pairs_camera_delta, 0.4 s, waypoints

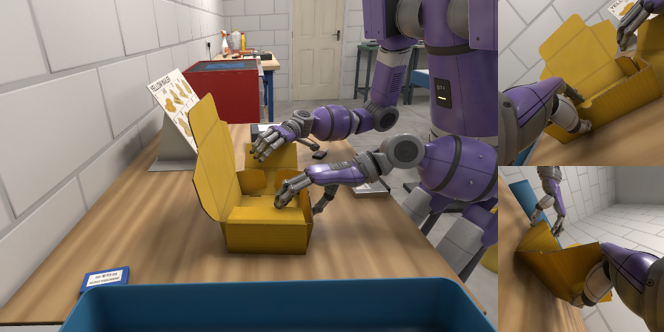R 34 -11 866, -65 73 -19, -10 -32 -94, 54, tips 15 13 124, 21 82 126, 4 82 125, -12 82 122. L 116 90 691, -42 84 34, 91 38 17, 55, tips 18 -27 125, 25 -87 129, 4 -107 126, -12 -106 123. Base. Camera 1210, -4 -92 -39

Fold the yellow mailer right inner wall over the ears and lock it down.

R: position x=+0 y=+11 z=-10 rotation rx=+10.1 ry=-0.3 rz=-0.6 grip=+1 thumb thumb_x=+0 thumb_y=-1 thumb_z=+0 index index_x=+0 index_y=+0 index_z=+0 middle middle_x=+0 middle_y=+0 middle_z=+0 ring ring_x=+0 ring_y=+0 ring_z=+0 | L: rotation rx=+0.1 ry=+0.1 rz=-0.1 grip=-1 thumb thumb_x=+0 thumb_y=+0 thumb_z=+0 index index_x=+0 index_y=+1 index_z=+0 middle middle_x=+0 middle_y=+1 middle_z=+0 ring ring_x=+0 ring_y=+1 ring_z=+0 | base forward=+0 left=+0 turn_left=+0.0
